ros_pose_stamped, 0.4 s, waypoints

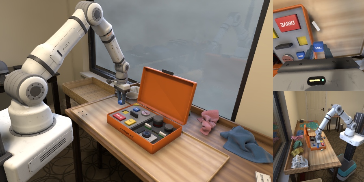R 597 -125 105, 0 0 -100, 48 88 0, 35. Camera -399 -601 645, 86 33 -39, 37 -93 5
pose: {position: {x: 0.5967, y: -0.1249, z: 0.1053}, orientation: {x: 0.249, y: 0.968, z: 0.000, w: 0.002}}
gripper: {position: 0.0348}

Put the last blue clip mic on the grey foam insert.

pose: {position: {x: 0.5525, y: -0.1755, z: 0.1071}, orientation: {x: 0.212, y: 0.977, z: 0.000, w: 0.001}}
gripper: {position: 0.0248}
